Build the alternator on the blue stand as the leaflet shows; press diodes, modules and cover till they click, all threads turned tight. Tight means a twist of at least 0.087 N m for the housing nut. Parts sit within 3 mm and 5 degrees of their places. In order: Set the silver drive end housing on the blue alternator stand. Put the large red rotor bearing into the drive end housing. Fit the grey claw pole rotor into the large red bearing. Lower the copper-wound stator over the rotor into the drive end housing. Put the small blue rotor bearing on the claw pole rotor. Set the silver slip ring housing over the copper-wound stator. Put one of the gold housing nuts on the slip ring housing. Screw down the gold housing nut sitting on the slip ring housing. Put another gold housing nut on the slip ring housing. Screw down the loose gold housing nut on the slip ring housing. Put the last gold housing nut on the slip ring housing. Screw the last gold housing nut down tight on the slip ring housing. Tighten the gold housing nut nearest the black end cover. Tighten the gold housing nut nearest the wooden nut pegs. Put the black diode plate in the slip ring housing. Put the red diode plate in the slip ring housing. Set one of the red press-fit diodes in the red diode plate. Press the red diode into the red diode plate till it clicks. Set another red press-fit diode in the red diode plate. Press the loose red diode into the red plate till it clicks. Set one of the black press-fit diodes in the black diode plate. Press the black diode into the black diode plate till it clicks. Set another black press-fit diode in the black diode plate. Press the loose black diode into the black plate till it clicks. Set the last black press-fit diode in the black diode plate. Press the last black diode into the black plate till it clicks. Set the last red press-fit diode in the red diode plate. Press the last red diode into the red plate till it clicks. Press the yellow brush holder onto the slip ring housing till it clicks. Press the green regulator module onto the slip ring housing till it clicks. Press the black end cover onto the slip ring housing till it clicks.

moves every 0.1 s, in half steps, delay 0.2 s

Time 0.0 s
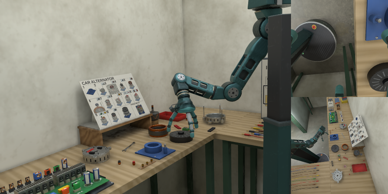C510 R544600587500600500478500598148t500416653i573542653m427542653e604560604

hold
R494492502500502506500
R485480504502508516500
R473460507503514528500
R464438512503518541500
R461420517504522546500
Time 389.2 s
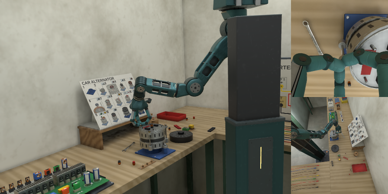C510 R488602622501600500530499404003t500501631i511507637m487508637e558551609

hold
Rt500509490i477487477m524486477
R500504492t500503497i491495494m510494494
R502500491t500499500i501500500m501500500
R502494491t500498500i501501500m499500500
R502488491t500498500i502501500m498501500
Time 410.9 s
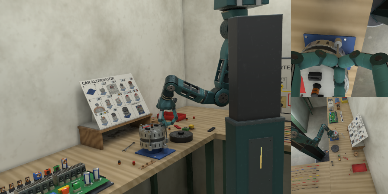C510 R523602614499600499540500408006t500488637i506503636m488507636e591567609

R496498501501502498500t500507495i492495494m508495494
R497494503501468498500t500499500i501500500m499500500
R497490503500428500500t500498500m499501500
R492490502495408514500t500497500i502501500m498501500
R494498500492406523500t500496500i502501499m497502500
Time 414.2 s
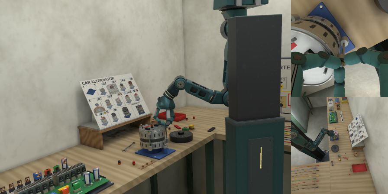C510 R521602614490599493592507461009t500493634i515508637m488507636e605569613

R501508498499548498500
R501508498499548498500t500519481i471483469m527485470
R501508498499548498500
R499508496500548500500
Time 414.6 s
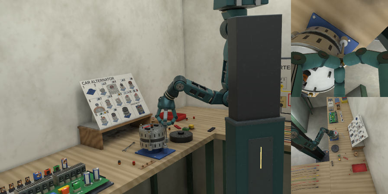C510 R521602615488599496574506433009t500492635i514508636m488507636e602569612

R497508497500548500500i472484470
R495508497500550500500t500520481i476486474
R495508497501548498500
R494510500501534498500t500522480i477487476m526485471
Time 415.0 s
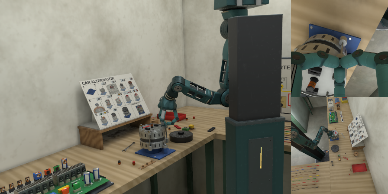C510 R522602614487599500549506413006t500490635i509505633m489507636e598568611

R492510502
R492512502499510498500m526485468
R493512504
hold
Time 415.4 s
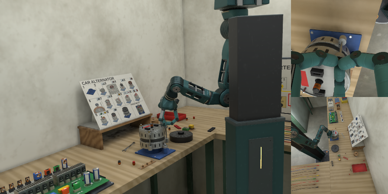C510 R522602614486599501540507409004t500488636i506504632m490506637e597568610

R493510504t500518485i484491484m521488477
R493504504t500507495i494496495m508495493
R493498504499504496500t500499500i500500501m499500500
R493494504499468496500t500498500i501501500m499501500
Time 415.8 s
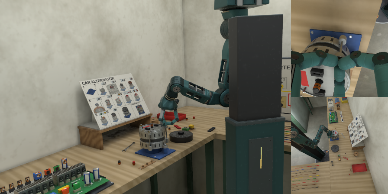C510 R522602614487599501540506408004t500488636i506504632m490506637e597568610

R493492504501430496500t500497500i502501500m498501500
R500490506505410488500t500497500i502501500m497502500
R508496508509406479500t500496500i502501499m496503500
R506504507508412485500i504502502
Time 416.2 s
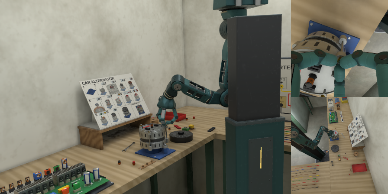C510 R522600614493600497575504434009t500486636i508505632m488507637e600568612

R499508504503426495500i505503503
R501512502500458500500
R502512501500486500500i503502502
R504512501
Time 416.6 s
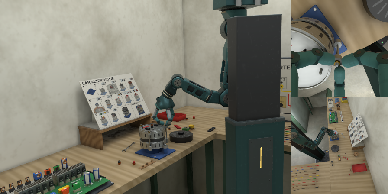C510 R522602616500600500598500481016t500484635i513507635m485509637e601568613

R504510499t500499502
Rt500498503
Rm500500499
Rt500500503i499499501m501500499
Rt500503502i497498501
hold
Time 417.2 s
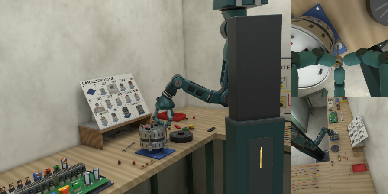C510 R522602616499600500598501482017t500484635i514508636m485509637e601568613

Rt500503502i496498500
Rt500502502i496498500
Rt500502502i496498500
Rt500500501i496498500
